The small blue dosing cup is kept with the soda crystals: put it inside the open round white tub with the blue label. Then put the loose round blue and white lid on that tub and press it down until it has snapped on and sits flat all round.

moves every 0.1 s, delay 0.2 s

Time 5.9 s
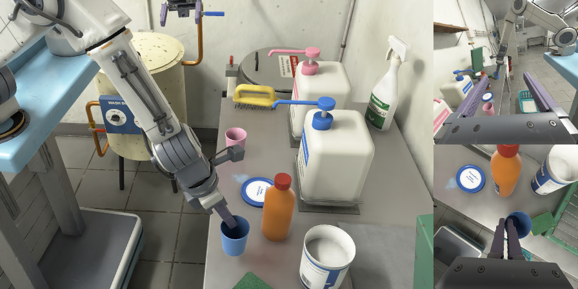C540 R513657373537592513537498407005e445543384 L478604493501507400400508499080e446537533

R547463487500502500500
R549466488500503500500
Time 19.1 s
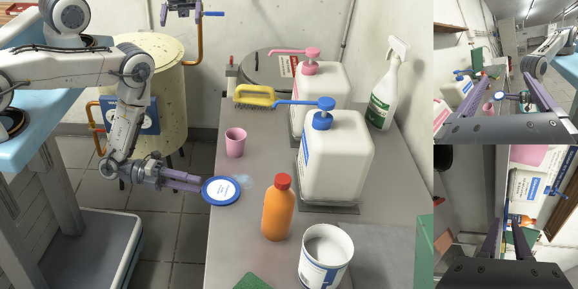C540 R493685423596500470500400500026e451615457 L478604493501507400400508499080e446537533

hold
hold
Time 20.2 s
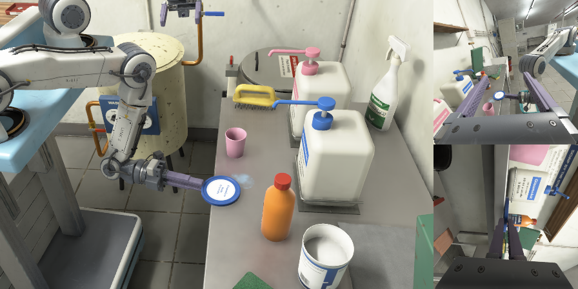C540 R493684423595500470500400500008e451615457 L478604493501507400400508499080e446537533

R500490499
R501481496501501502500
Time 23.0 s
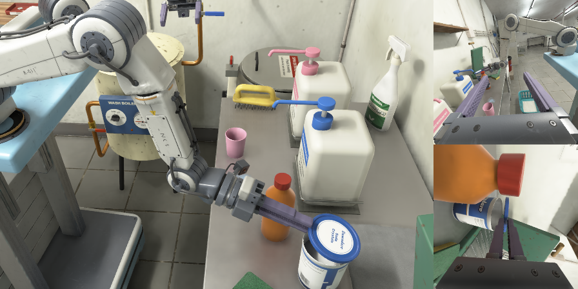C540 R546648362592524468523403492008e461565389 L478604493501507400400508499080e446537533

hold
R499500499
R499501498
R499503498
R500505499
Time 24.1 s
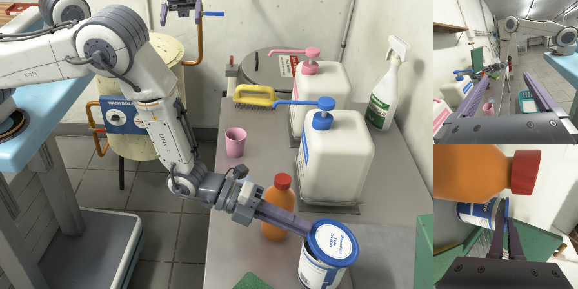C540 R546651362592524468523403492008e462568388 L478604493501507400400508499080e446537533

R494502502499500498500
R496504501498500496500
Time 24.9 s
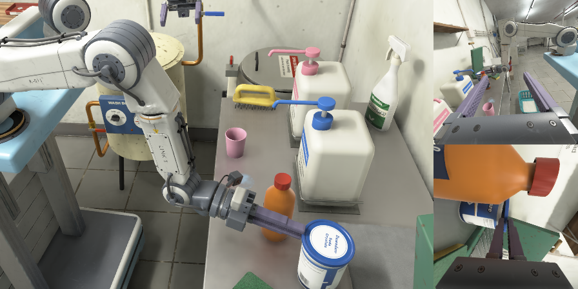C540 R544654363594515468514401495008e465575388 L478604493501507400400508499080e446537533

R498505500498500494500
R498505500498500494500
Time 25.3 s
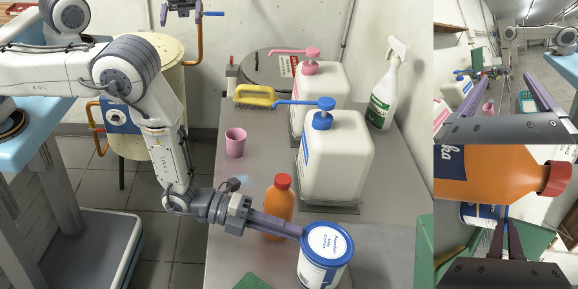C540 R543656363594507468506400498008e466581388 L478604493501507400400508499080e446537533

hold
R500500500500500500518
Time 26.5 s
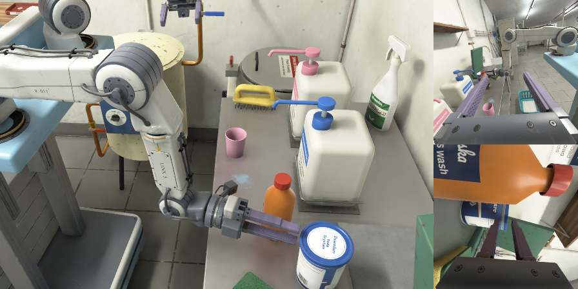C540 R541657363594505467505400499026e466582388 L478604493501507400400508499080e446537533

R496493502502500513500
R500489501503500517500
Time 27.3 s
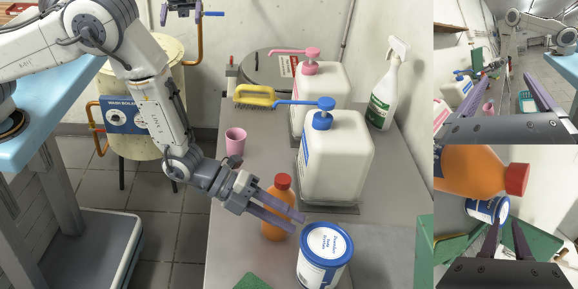C540 R543648363585541468541409493026e457556391 L478604493501507400400508499080e446537533

R528494489506497520500
R528499491507495519500
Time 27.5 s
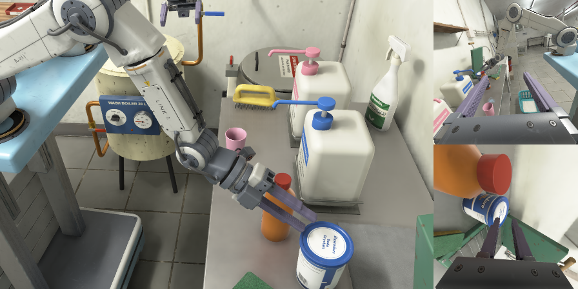C540 R548646361580552470552415491026e455553391 L478604494501507400400508499080e446537533

R525502493509493517500
R519504496510492514500
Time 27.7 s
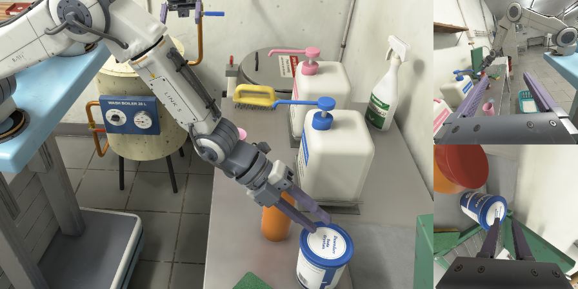C540 R554645359574562474562422489026e456554389 L478604493501507400400508499080e446537533

R513507497509492512500
R508510499506494508500
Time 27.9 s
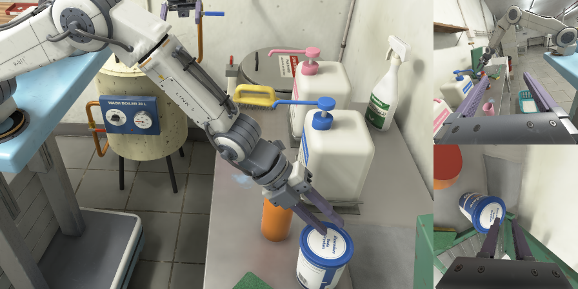C540 R557646358569570481569429487026e457558387 L478604493501507400400508499080e446537533

R504514501504496505500
R501511501
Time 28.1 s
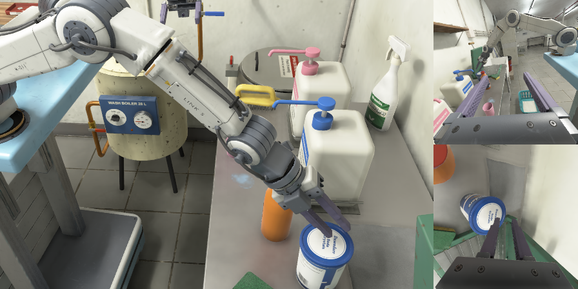C540 R559647358565575487574434488026e458561385 L478604493501507400400508499080e446537533

R500506500
hold
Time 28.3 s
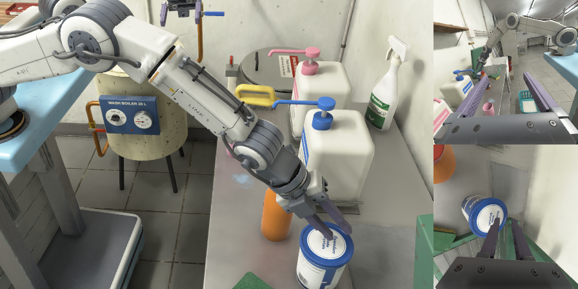C540 R560650358564577489576436488026e459563384 L478604493501507400400508499080e446537533

hold
hold
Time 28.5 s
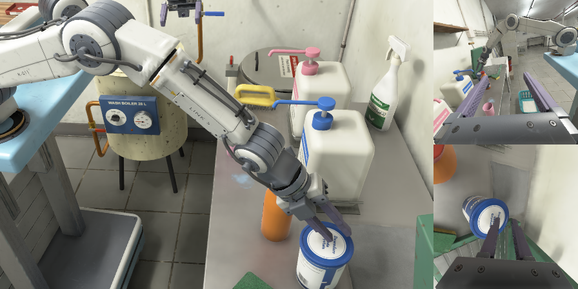C540 R560650358564576490575436488026e459564384 L478604493501507400400508499080e446537533

R500501500
R499505500
R499511499
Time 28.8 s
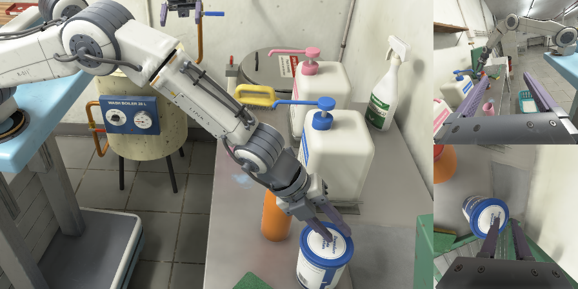C540 R560650358564576489575436488026e459564384 L478604493501507400400508499080e446537533

R499512499
R500511500
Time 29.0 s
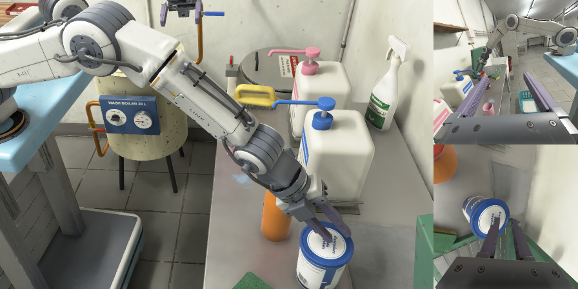C540 R559652358564576489575435488026e459564384 L478604493501507400400508499080e446537533

R499514500
R499516500
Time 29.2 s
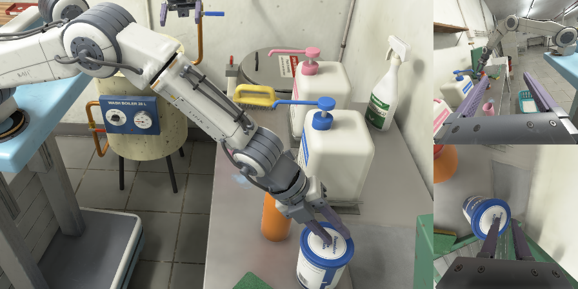C540 R560652358564576489575435488025e460565384 L478604494501507400400508499080e446537533

R499519500
R500521500
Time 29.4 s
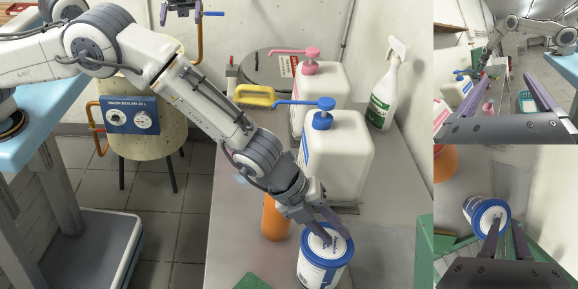C540 R559652358564576489575435488025e460565384 L478604494501507400400508499080e446537533

R500523500
R500525500
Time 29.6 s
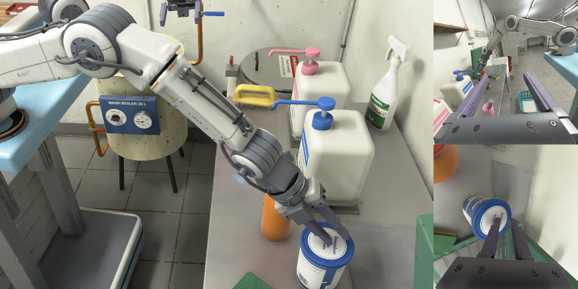C540 R560653358565575489574434488024e460565384 L477604494501507400400508499080e446537533

R498526501
R498527501
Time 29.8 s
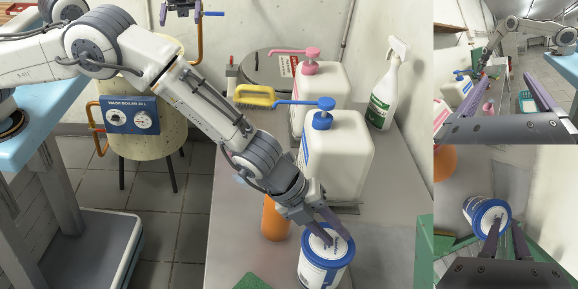C540 R560653358565575489574434488023e460566384 L477604494501507400400508499080e446537533

R498527501501499503500
hold
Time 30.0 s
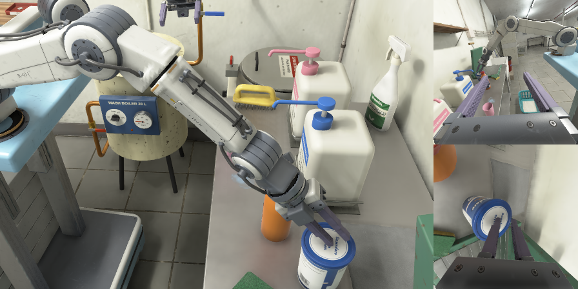C540 R560653358565575489574434488023e460566384 L477604494501507400400508499080e446537533

hold
hold
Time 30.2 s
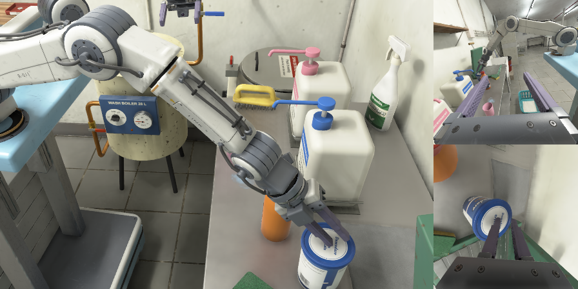C540 R560653358565575489574434488023e460566384 L477604494501507400400508499080e446537533

R500508500501500501500
R499511501501500503500
R498508501
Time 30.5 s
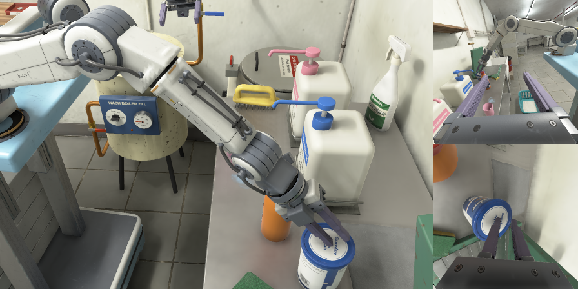C540 R560653358565575489574434488024e460566384 L477604494501507400400508499080e446537533

R498503501
R498497501
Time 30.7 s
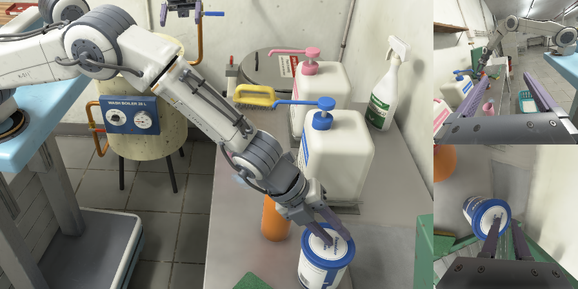C540 R560652358565576489575435488024e460565384 L478604494501507400400508499080e446537533

R498492501
hold
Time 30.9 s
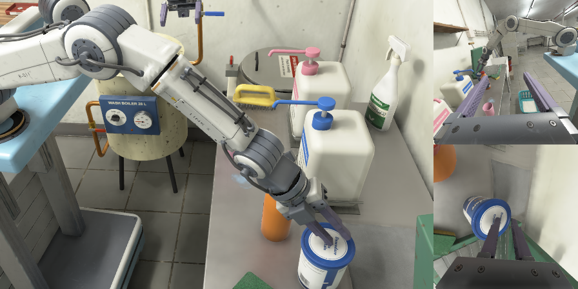C540 R560652358564576490575435488026e460565384 L478604493501507400400508499080e446537533

R500494500
hold
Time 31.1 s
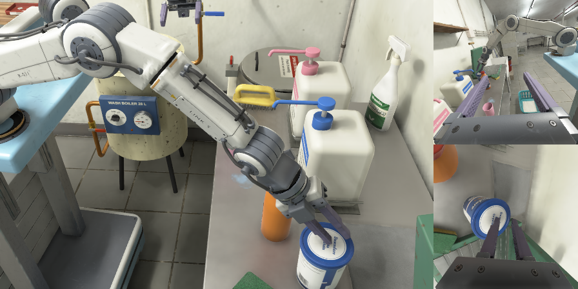C540 R559651358563577490576436488026e459564384 L478604493501507400400508499080e446537533

hold
hold
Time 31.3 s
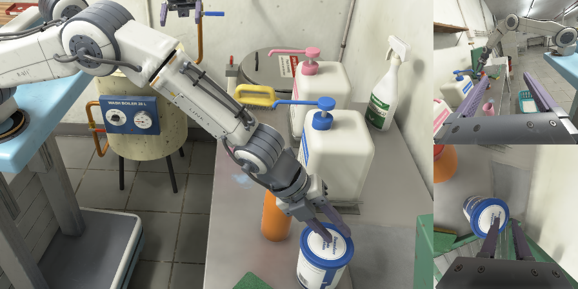C540 R559650358563577490576436488026e459564384 L478604493501507400400508499080e446537533

R498493500500500500540
R496484501500500500540
R492473502500500500540
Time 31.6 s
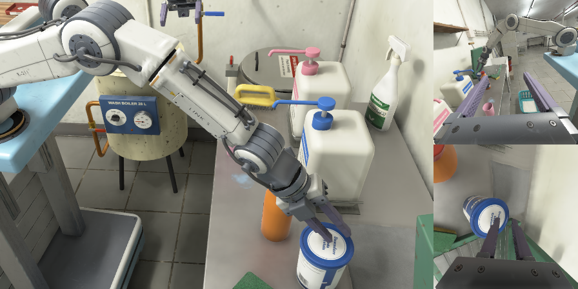C540 R559650358563577490576436488026e459563384 L478604493501507400400508499080e446537533

R487467502500500500521
R481465503
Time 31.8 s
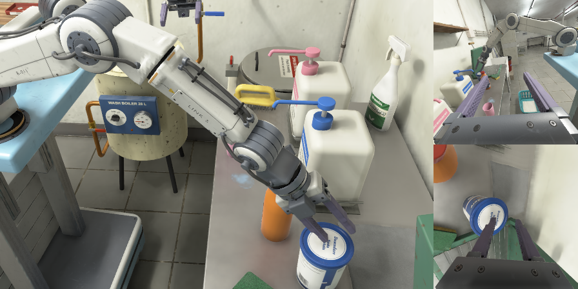C540 R558647358563577490576436488066e457560384 L478604493501507400400508499080e446537533

R477467503
R478475504
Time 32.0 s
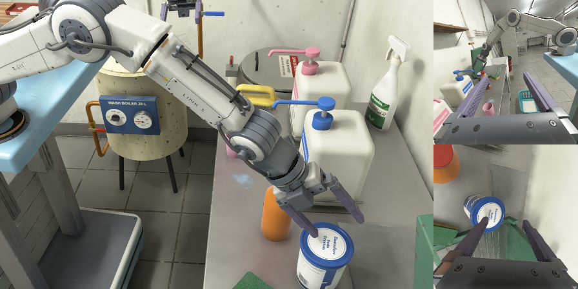C540 R556640358563577490576436488080e454554385 L478604493501507400400508499080e446537533

R482483503
R489491502
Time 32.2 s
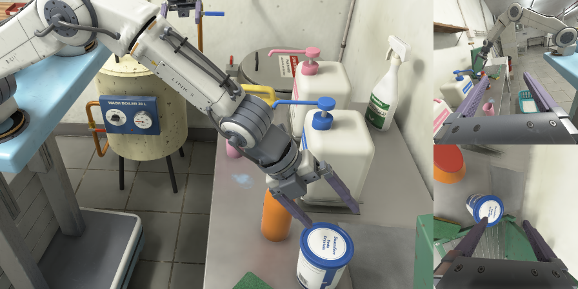C540 R552635359564576490575436488080e450548386 L478604493501507400400508499080e446537533

hold
hold
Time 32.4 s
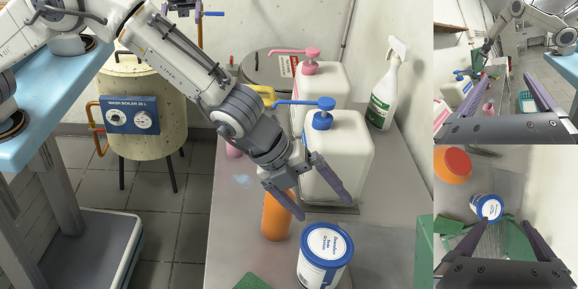C540 R549632360564577490576436488080e448546387 L478604493501507400400508499080e446537533

hold
hold
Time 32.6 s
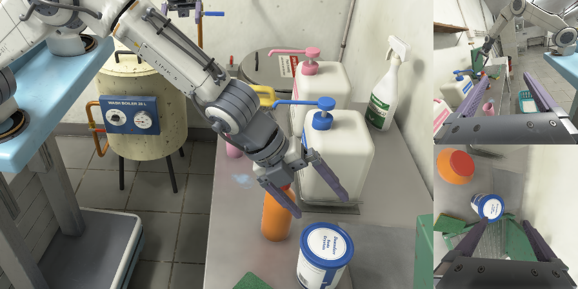C540 R548631360564577490576436488080e448545387 L478604493501507400400508499080e446537533

hold
hold
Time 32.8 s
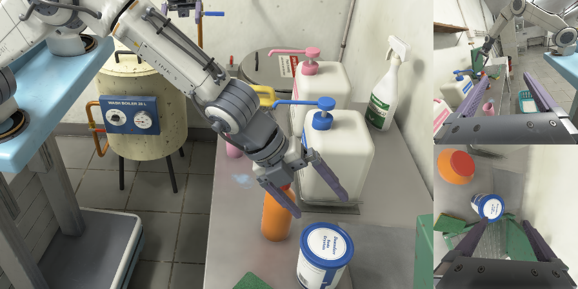C540 R548631360563577490576436488080e448545387 L478604493501507400400508499080e446537533

hold
hold
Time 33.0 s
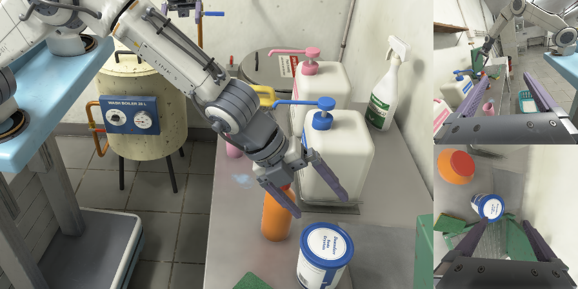C540 R548631360563577490576436488080e448545387 L478604493501507400400508499080e446537533

hold
hold
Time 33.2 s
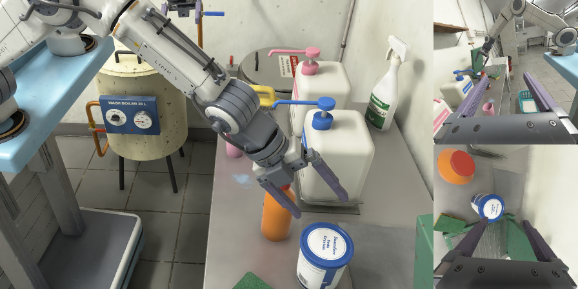C540 R548631360563577490576436488080e448545387 L478604493501507400400508499080e446537533

hold
hold
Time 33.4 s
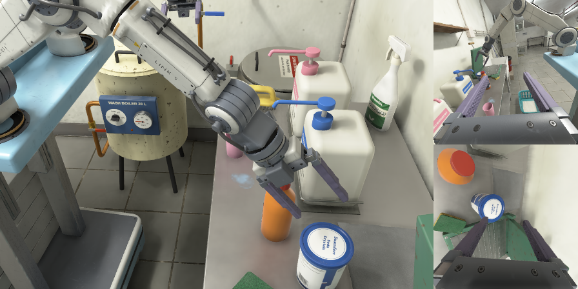C540 R548631360563577490576436488080e448545387 L478604493501507400400508499080e446537533

done
